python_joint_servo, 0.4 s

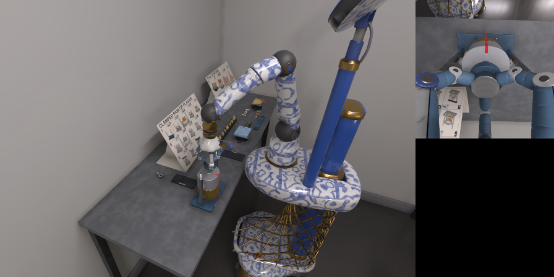R joints -44 11 -11 115 2 54 -19, 376 220 203, 0 0 -100, 62 79 0, 33, tips 0 -25 133, 22 13 132, -20 12 132. Torso joints 584. Base. Camera 177 995 902, 21 -79 -58, -97 -26 0
arm.servo_j([-0.776, 0.200, -0.185, 2.007, 0.040, 0.936, -0.335])
arm.gripper.move(0.033)
arm.move_thumb(0.000, -0.025, 0.133)
arm.move_index(0.022, 0.013, 0.132)
arm.move_middle(-0.020, 0.012, 0.132)
torso.move(0.584)
base.move(0.000, 0.000, 0.000)

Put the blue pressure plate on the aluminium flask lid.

arm.servo_j([-0.766, 0.236, -0.179, 2.038, 0.055, 0.864, -0.349])
arm.gripper.move(0.019)
arm.move_thumb(0.000, -0.009, 0.123)
arm.move_index(0.003, -0.001, 0.117)
arm.move_middle(-0.003, 0.002, 0.119)
base.move(0.000, 0.000, 0.001)
